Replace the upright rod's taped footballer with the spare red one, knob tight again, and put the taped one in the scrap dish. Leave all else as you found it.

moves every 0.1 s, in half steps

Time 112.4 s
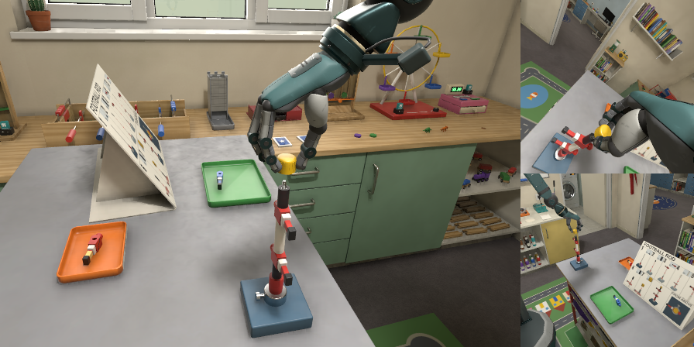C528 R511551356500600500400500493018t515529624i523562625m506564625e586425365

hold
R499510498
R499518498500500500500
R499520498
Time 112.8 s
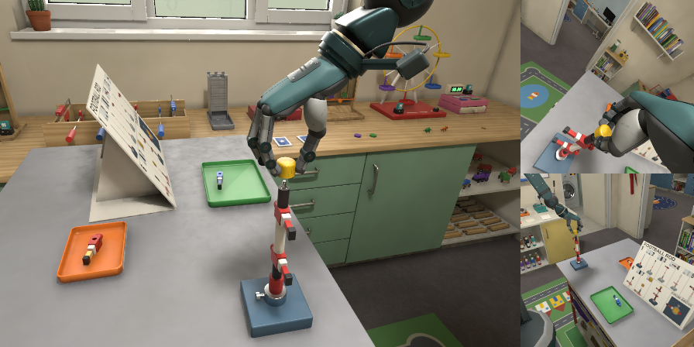C528 R511553356500600500400500493018t515529624i523562625m506564625e585426365

R500520500
R500518500
R500516500
hold
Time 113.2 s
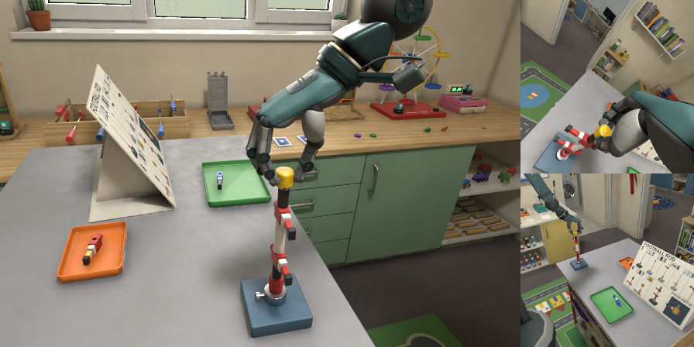C528 R511556356500600500400500493018t515529624i523561625m506564625e583428365

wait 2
R500502500t500504499i500499500m500498499
Rt500499500i500499500m500499500
Rt500498500i500502500m500502500
Rt500496500i500504500m500504500
Rt500492500i500510500m500509500
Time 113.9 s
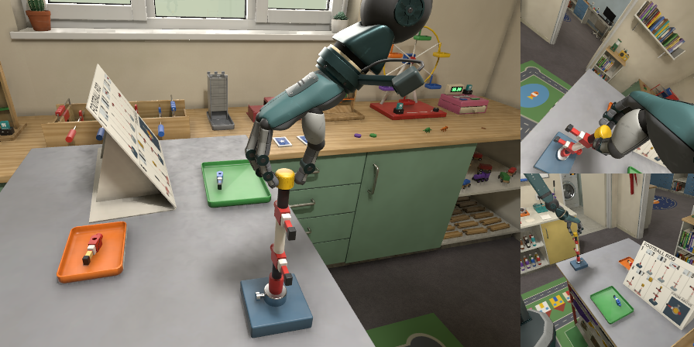C528 R511557356500600500400500493024t515526624i523564625m506566625e583428365

Ri500510500
Rt500496500
hold
hold
hold
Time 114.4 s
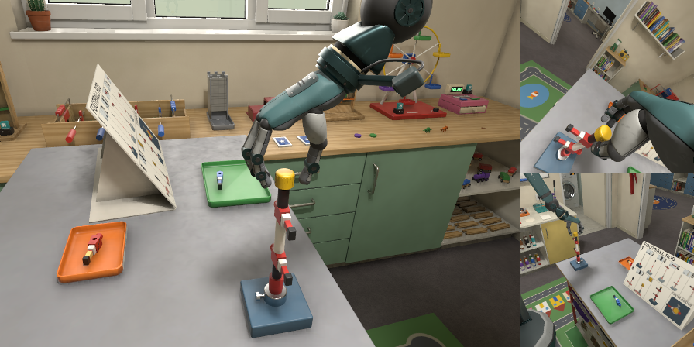C528 R511557356500600500400500493038t515520624i523573625m506573625e583428365

R500502500505494496500
R499502498514482486500
R497504497520472478500
R496502495521466476500
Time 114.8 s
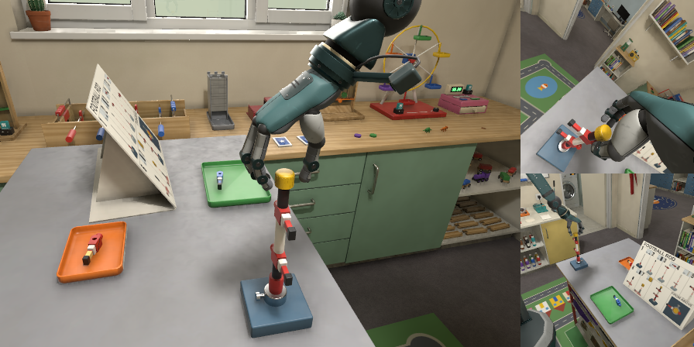C528 R511557356508599509402510482038t515520624i523573625m506573625e582429364

R496502495519466476500
R498502494517466475500
R499504496517464475500
R497504497515462476500
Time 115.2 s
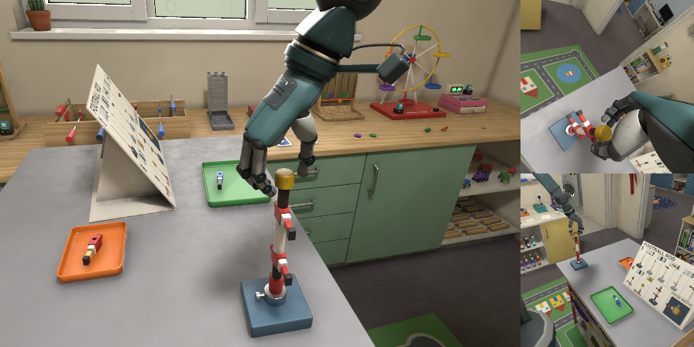C528 R511557356520595524412528463038t515520624i523573625m506573625e580432363

R499504496512462474500
R499504496512464474500
R499506496510464475500
R499504496508462476500
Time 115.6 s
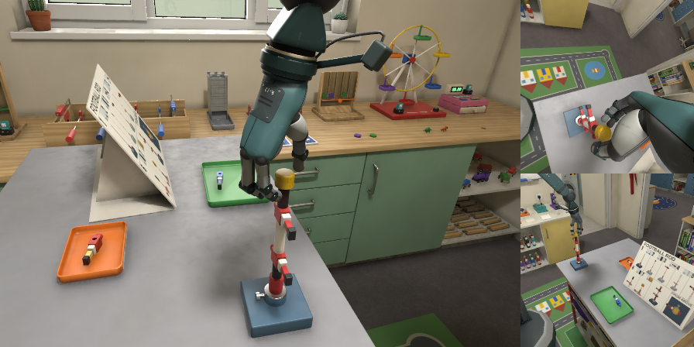C528 R511557356529587541435549442038t515520624i523573625m506573625e576438361

R499504496507464476500
R501504497505468477500
R500504500503476484500t500506500i500496500m500495500
R500502500
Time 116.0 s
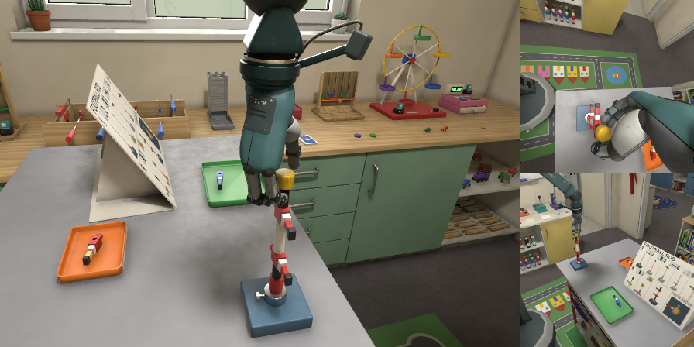C528 R511558355530580551458560432036t515521624i523572625m506572625e572444359

Rt500506500
R502502499500500500500t501500500i500497500m500495500
R500502500t500499499i500497500
Ri500497500m500495500
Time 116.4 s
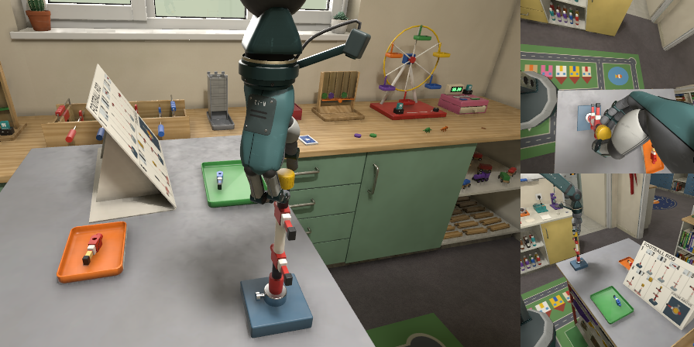C528 R511558355530580552459560431028t515524625i523568625m506566625e572444359

Ri500497501m500501500
Ri500497501
Rt500499500i500496500
Rt501500500i500498499m500499499
Rt501505500i500497499m500496499
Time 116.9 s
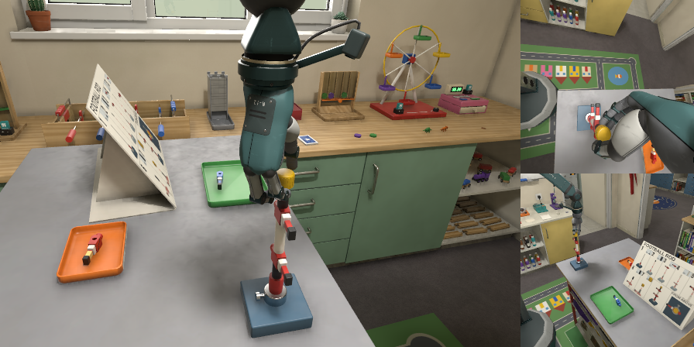C528 R511558355530580552459560431028t515523624i524565626m506567625e572444359

Rt501507499i500496499m500495499
Rt500505499i500497499m500497499
Rt500505499i499496499m500497499
Rt500507499i499495499
Rm500496499
Rt501508499i499494499m500495499
R499502503500518500500t501509498i499494498
R495502504500550500500
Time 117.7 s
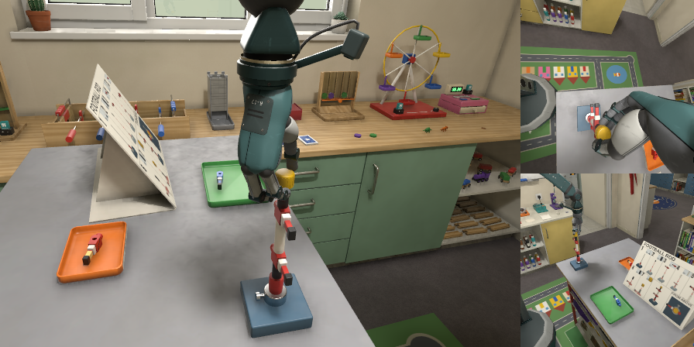C528 R511558355535580549453560436025t515525624i524564625m506565625e572444359

R494502508500582500500
R493502511500604500500t501510498i499494498m500494498
R496502514500616500500t501511498i499493498
R499502515500618500500t501512497
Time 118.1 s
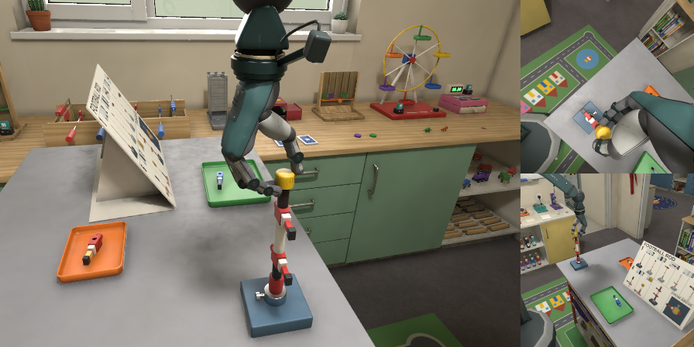C528 R510558356558580517423560478024t515525624i524564625m507565625e571445363

R503502514500618500500
R507502514500618500500m499493497
R509502514500616500500
R512502511500614500500
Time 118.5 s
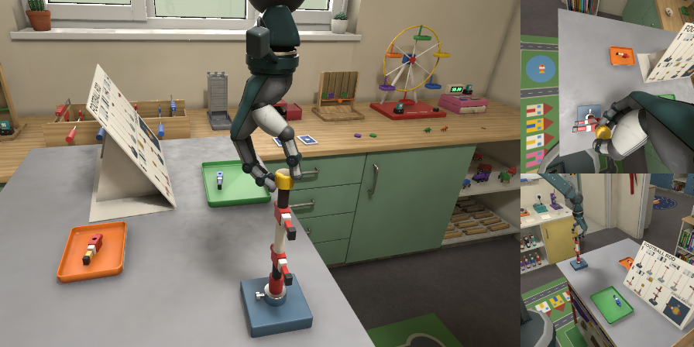C528 R510558357547580462438560550024t515525624i524564625m506565625e573442367

R513502508500614500500
R517502505500612500500
R518502502499610498500
R517502500499608498500
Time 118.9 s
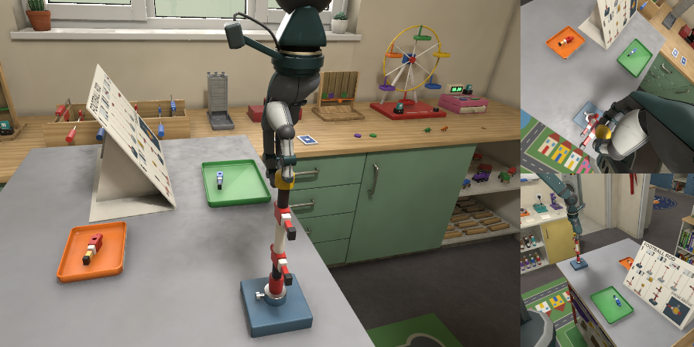C528 R511558358504580440495560580024t515526624i524564625m506565625e576437368

R516502497500606500500
R517502494500606500500
R514502491499604498500
R513502489499602498500
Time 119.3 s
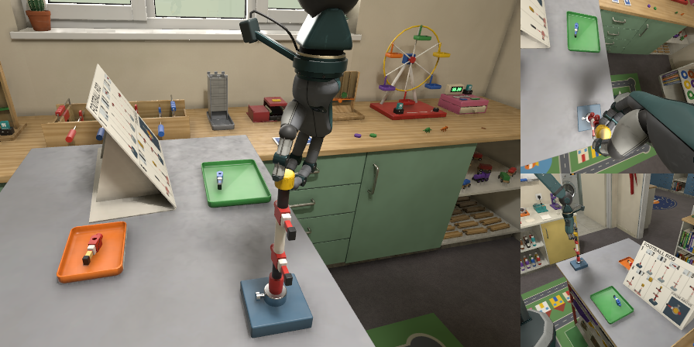C528 R511558358461580454552560561024t515526624i524564625m506565625e579433365

R511502488500596500500
R509502488500584500500
R505502490499558498500t501506499i499496499m500497499
R504502492499526498500t500501500i500501500m500500501
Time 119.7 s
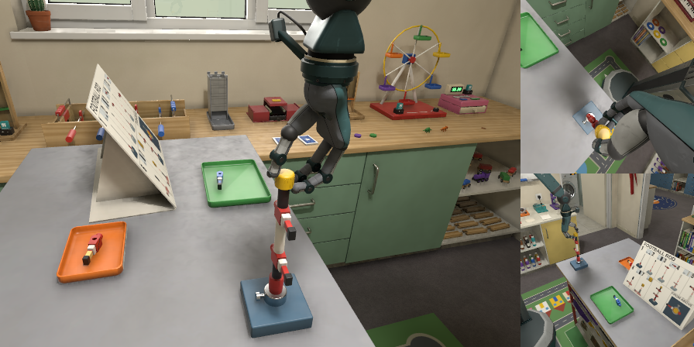C528 R512558357443580480575560526025t516525624i524564625m506565625e579433362

R502502495500506500500t500498500i500502500m500502500
R501502497500500500500t499496500i500504500m500505500
Rt499495500i500508500m500507500
hold
